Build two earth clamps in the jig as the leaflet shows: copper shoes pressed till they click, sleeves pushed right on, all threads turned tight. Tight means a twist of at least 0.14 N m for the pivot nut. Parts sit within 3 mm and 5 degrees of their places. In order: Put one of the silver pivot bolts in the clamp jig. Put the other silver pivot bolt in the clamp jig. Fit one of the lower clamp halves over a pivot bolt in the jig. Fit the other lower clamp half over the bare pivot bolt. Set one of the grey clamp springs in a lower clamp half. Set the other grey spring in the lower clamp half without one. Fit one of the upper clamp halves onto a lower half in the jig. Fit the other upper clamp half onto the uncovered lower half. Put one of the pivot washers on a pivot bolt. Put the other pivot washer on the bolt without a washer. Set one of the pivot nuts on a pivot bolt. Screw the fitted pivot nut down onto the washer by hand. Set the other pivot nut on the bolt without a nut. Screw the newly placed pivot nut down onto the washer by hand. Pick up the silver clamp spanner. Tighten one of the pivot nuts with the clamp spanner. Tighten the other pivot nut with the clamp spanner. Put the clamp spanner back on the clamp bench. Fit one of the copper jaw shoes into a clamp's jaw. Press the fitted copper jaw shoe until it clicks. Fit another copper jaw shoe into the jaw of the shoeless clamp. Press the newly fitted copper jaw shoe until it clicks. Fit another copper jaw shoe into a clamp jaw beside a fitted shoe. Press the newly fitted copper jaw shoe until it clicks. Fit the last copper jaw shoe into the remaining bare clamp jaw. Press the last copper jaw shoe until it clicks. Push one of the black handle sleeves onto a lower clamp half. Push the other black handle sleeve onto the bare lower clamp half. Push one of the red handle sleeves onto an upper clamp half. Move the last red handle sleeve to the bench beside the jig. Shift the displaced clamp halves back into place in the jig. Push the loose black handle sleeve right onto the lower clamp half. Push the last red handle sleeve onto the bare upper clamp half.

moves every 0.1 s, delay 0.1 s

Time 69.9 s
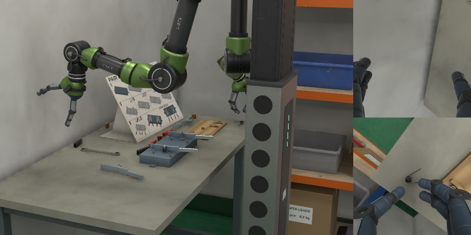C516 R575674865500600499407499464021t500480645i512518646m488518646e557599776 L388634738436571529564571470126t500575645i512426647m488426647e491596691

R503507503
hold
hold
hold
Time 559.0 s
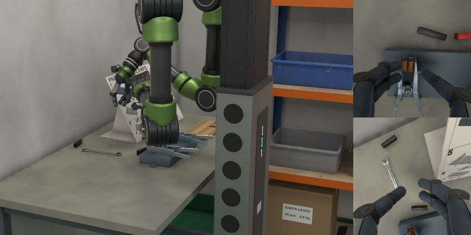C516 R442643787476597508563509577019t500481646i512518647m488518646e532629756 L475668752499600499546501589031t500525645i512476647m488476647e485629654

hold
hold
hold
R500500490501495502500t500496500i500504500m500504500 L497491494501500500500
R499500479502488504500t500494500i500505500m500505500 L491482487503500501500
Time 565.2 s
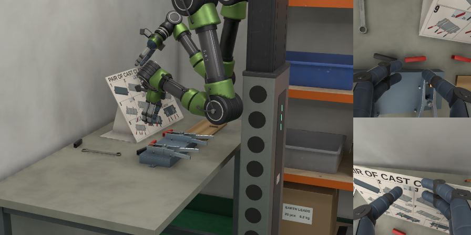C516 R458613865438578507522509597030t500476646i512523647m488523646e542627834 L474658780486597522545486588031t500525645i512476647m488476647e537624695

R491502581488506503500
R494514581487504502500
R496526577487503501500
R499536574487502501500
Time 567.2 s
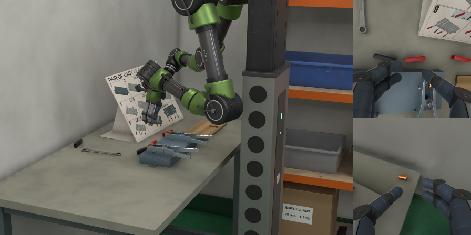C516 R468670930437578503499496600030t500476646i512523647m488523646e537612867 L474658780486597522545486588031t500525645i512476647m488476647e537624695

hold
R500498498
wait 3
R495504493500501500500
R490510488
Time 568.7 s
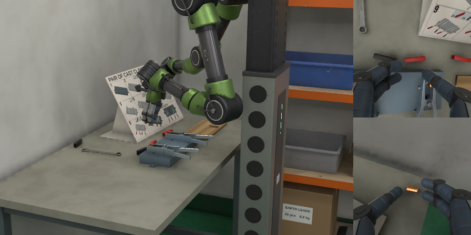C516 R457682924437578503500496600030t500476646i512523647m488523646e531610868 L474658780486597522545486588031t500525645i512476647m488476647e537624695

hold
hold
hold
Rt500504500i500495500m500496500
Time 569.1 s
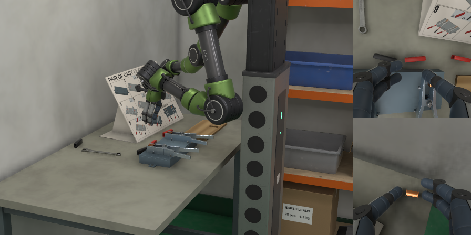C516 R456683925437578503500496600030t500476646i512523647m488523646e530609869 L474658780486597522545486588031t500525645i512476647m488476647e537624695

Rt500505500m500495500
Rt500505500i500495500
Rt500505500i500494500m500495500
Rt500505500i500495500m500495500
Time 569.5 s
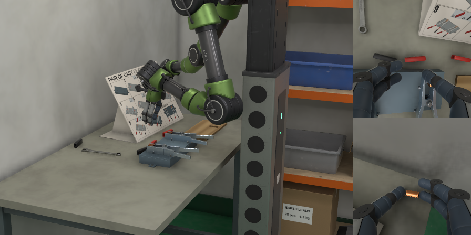C516 R456683925437578503500496600019t500481646i512517647m488518646e530609869 L474658780486597522545486588031t500525645i512476647m488476647e537624695

Rt500505500i500494500m500495500
Rt500501500i500494500m500500499
Rt500499500i500494500m500500499
Ri500494500
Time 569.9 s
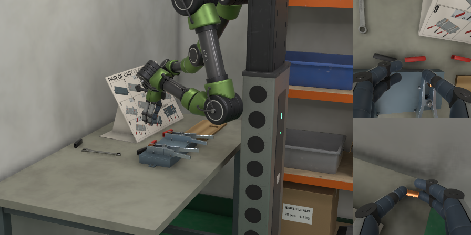C516 R456683925437578503500496600014t500483646i512510647m488517647e530609869 L474658780486597522545486588031t500525645i512476647m488476647e537624695

Ri500494499
Rt500505499i500498499m500498500
Rt500510496i500496497m500495498
Rt500514494i500494496m500491497
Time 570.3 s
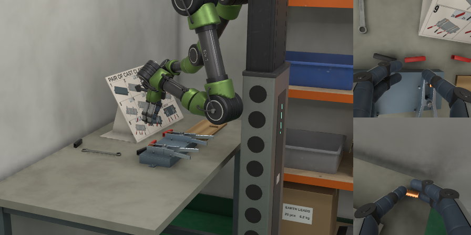C516 R456683925437578503500496600008t500486645i512504645m488517647e530609869 L474658780486597522545486588031t500525645i512476647m488476647e537624695

Ri500494497m500489496
Rt500509497m500487496
R500496499t500507498m500486495
R500493499
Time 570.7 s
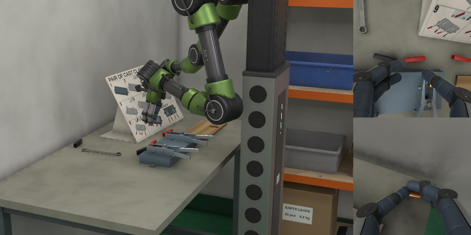C516 R456683925437578503500496600004t500488644i512500643m488518647e530609869 L474658780486597522545486588031t500525645i512476647m488476647e537624695

R501487499i500499500m500485495
R501483498
R501481498
R500483499
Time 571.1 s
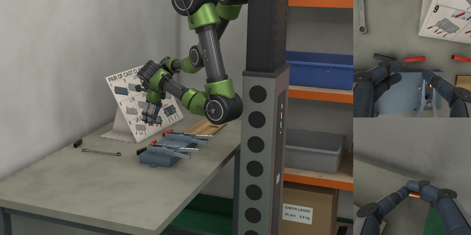C516 R456678925437578503500496600004t500488644i512500643m488518647e531611867 L474658780486597522545486588031t500525645i512476647m488476647e537624695

R501489499
R501494499
hold
hold
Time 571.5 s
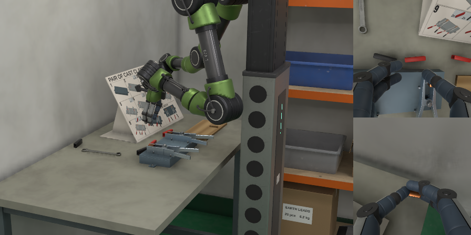C516 R456676925437578503500496600004t500488644i512500643m488518647e531611867 L474658780486597522545486588031t500525645i512476647m488476647e537624695

hold
R505495501
R512490504i500498499m500485494
R522485509
R530483512
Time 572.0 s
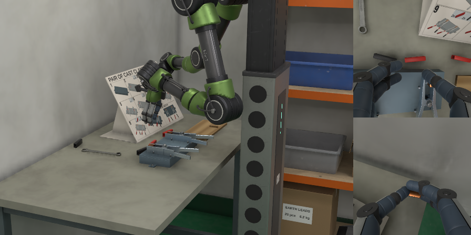C516 R459674926437578503500496600003t500488644i512499643m488518647e533612866 L474658780486597522545486588031t500525645i512476647m488476647e537624695

R529485512
R524491508
R519496500500501500500
R520499493500504500500
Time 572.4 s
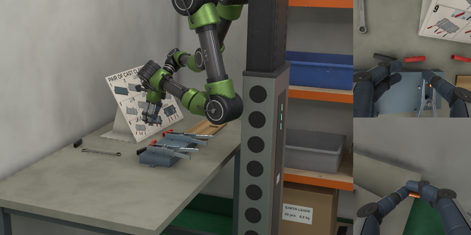C516 R468670929437578503501496600003t500488644i512499643m488518647e537613866 L474658780486597522545486588031t500525645i512476647m488476647e537624695

R531499487500509500500
R543499484500513501500
R554499484500516503500
R559499483500517504500
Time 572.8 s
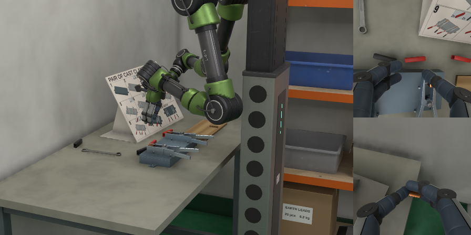C516 R481670925437577511514496599003t500488644i512499643m488518647e546621854 L474658780486597522545486588031t500525645i512476647m488476647e537624695

R560499481500517504500
R559499477500517503500t500507498i500499500m500484494
R555498469499517501500
R550497461499516500500
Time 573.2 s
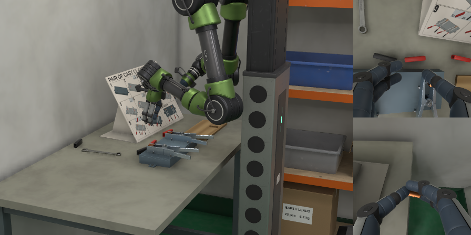C516 R501670918438575524533497594004t500487645i512499643m488517647e555628835 L474658780486597522545486588031t500525645i512476647m488476647e537624695

R544497453499515498500
R539498447499514498500
R534501443499514497500
R531505442500514497500
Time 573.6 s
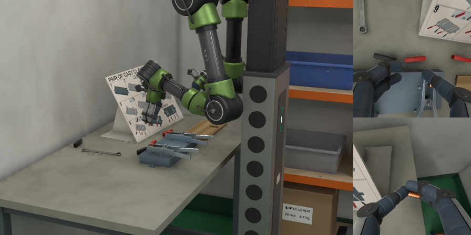C516 R515670901445576533549498587004t500487645i512498643m488517647e558629811 L474658780486597522545486588031t500525645i512476647m488476647e536624695

R528516448500513497500
R526526456500511498500
R519528471500508499500
R512525484
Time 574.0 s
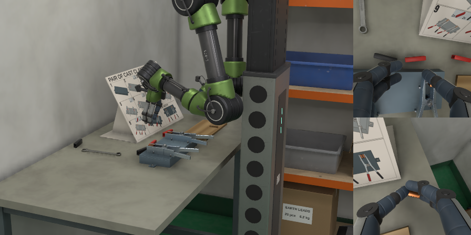C516 R524676885452578541561496579004t500487645i512498643m488517647e556625791 L474658780486597522545486588031t500525645i512476647m488476647e536624695

R505516494500502500500
hold
hold
hold
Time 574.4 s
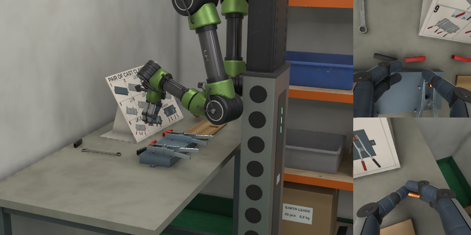C516 R525681883452578542562496578004t500487645i512498643m488517647e555625789 L474658780486597522545486588031t500525645i512476647m488476647e537624695

hold
hold
Rt500509497m500484493
R501500501
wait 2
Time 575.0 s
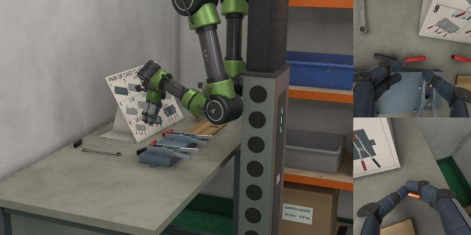C516 R525681884452578542562496578004t500487645i512498643m488516646e555625789 L474658780486597522545486588031t500525645i512476647m488476647e537624695

hold
R500502500
R500504500
R500506500
R500506500
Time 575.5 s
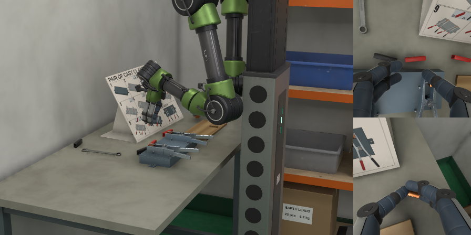C516 R525682884452578541562496578004t500487645i512498643m488516646e555625790 L474658780486597522545486588031t500525645i512476647m488476647e537624695

R500505500
R500503500
R501502500
Rt500507498m500488496
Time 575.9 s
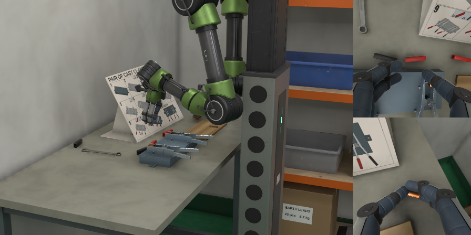C516 R525683884452578542562496578004t500487645i512498643m488516646e555625790 L474658780486597522545486588031t500525645i512476647m488476647e537624695

Rt500502499m500496499
Rt500499500i500501500m500501500
Rt500498500i500503500m500502500
Rt500497500i500504501m500503500
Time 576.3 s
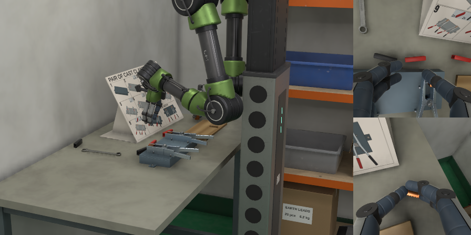C516 R525683884452578542562496578007t500484646i512499643m488518646e555625790 L474658780486597522545486588031t500525645i512476647m488476647e537624695

Rt500496500i500505501m500504500
Rt500489499i500521502m500511500
R500499500t500491500i500521503m500509500
Rt500494500i500518502m500504500
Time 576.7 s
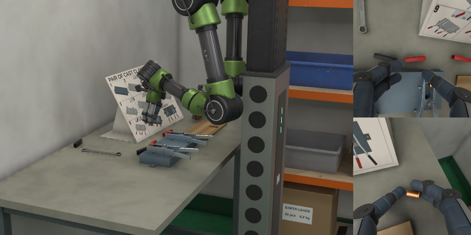C516 R525683884452578541562496578031t500475646i512518646m488527647e555625790 L474658780486597522545486588031t500525645i512476647m488476647e537624695

Ri500510501m500499500
Ri500505501
hold
hold
R500489500500499500500 L495500496498497498500
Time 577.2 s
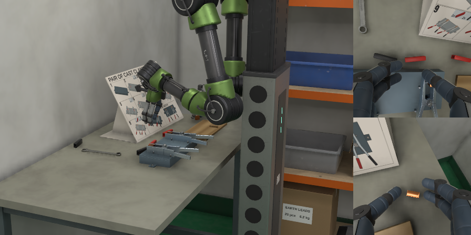C516 R525683884452578542562496578034t500474646i512525647m488525646e555625790 L474658780486597522545486588031t500525645i512476647m488476647e537624695

R500478500501497498500 L488499491495494495500
R500467500507489493500 L477499483489489491500
R499465500513480486500t500501500i500499500 L469499478486486488500
R498474501519469479500m500499500 L469499478486486489500
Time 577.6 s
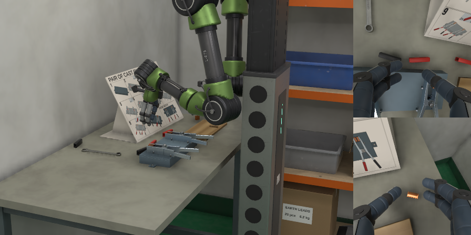C516 R525674884454578542553487584034t500474646i512525647m488525646e556625790 L468658775493599511534492594031t500525645i512476647m488476647e532626702

R498487502523461473500 L476499483488489491500
R499497502525455470500 L486499490493493495500
R500501502525453470500 L494499495496497498500
R500502501523451470500
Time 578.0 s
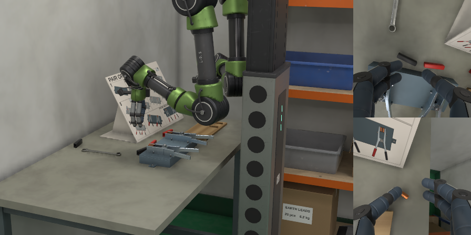C516 R524672885459581542507456590032t500475646i512524647m488524646e562626792 L462658771500600501524499597031t500525645i512476647m488476647e526628708

R501501501521450469500
R502499501517449469500
R502497501514448469500
R502496501510447469500
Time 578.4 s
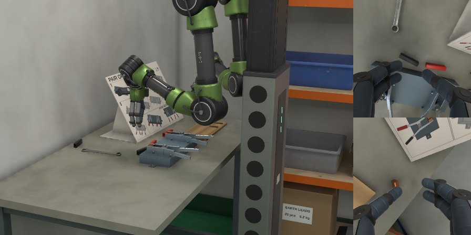C516 R525672885466586538434449556032t500475646i512524647m488524646e567626796 L462658771500600500524500597031t500525645i512476647m488476647e526628708

R501495501506447469500
R501495500502447470500
R500494500499449471500
R500496500498455476500
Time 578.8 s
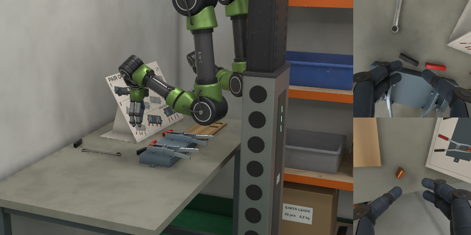C516 R525671885479595523402478501032t500475646i512524647m488524646e568628802 L462658771500600500524500597031t500525645i512476647m488476647e526628708

R500499500499464482500
R501505500499477489500
R501510499500488495500
hold
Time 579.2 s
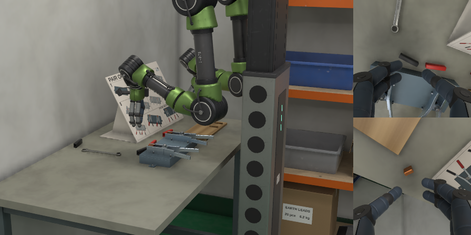C516 R525671885488598516405494470032t500475646i512524647m488524646e568628804 L462658771500600500524500597031t500525645i512476647m488476647e526628708

R501505499
hold
hold
hold
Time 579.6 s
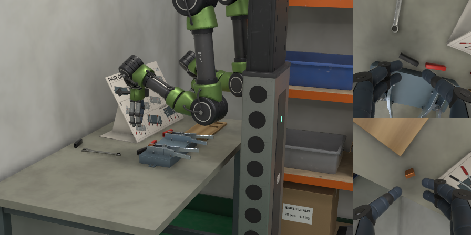C516 R525673885488598516406494468032t500475646i512524647m488524646e569628804 L462658771500600500524500597031t500525645i512476647m488476647e526628708

R500505499
R500510499
R500516499500501500500
R501519499
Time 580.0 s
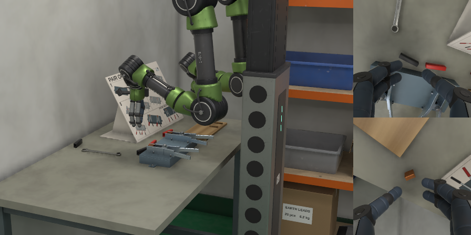C516 R525676885488598516406494468032t500475646i512524647m488524646e569628804 L462658771500600500524500597031t500525645i512476647m488476647e526628708

R501519499
R501517499
R500513500
R500510500
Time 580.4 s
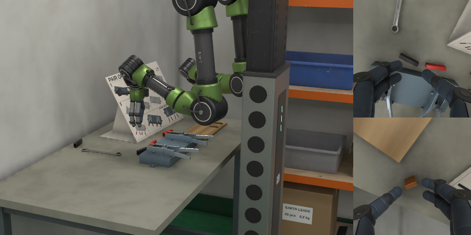C516 R525682885488598516405494468032t500475646i512524647m488524646e569628803 L462658771500600500524500597031t500525645i512476647m488476647e526628708

hold
hold
hold
Rt500504500i500496500m500496500
Rt500505500i500495500m500495500
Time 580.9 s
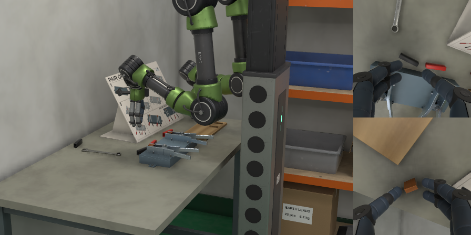C516 R525684885488598516405494468029t500477646i512522647m488523646e569628804 L462658771500600500524500597031t500525645i512476647m488476647e526628708

Rt500505500i500495500
Rt500505500i500495500m500495500
Rt500505500i500495500m500495500
Rt500505500i500495500
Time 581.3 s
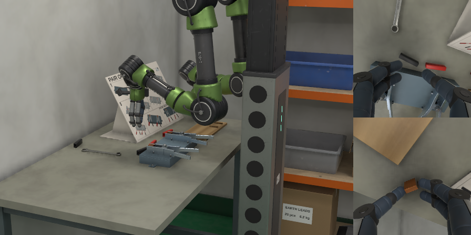C516 R525684885488598516405494468017t500483646i512517647m488517646e569628804 L462658771500600500524500597031t500525645i512476647m488476647e526628708

Rt500505500i500495500m500495500
Rt500500499i500499500m500495500
Rt500500499i500500499m500495500
Rm500495500
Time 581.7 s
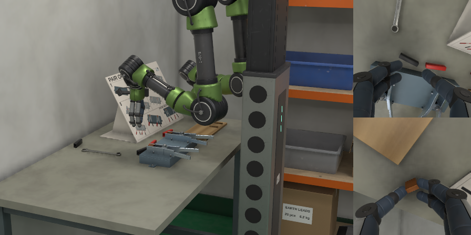C516 R525684885488598516405494468014t500483645i512516647m488512647e569628804 L462658771500600500524500597031t500525645i512476647m488476647e526628708

Rm500495500
Rm500495500
Rm500495500
Rt500502499i500498499m500499499
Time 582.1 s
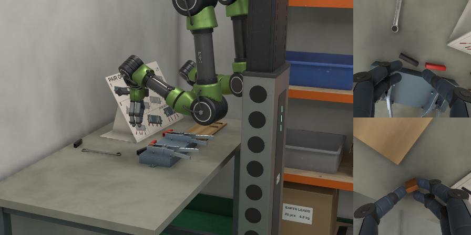C516 R525684885488598516405494468012t500483645i512517647m488507647e569628804 L462658771500600500524500597031t500525645i512476647m488476647e526628708

Rt500507498i500494498m500497498
Rt500511496i500491497m500494497
Rt500511496i500490497m500493497
R501497500t500510496i500488496
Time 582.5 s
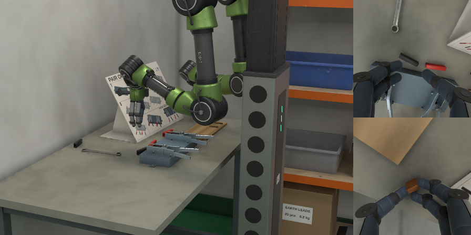C516 R525684885488598516405494468005t500487644i512517647m488502644e569628804 L462658771500600500524500597031t500525645i512476647m488476647e526628708

R501493499
R501487499i500486495m500498499
R501483499t500508497
R500482500
